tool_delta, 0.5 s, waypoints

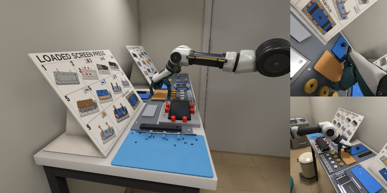R 66 226 742, 5 97 26, -97 -1 22, 47, tips 15 4 124, 15 88 125, 6 44 66, -10 41 59, -21 40 53. Base. Camera 240, -2 31 95, 100 6 0

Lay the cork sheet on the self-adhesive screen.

R503492449500500500485t501508500i500493500m500501499r500500499l500500499 B500500500
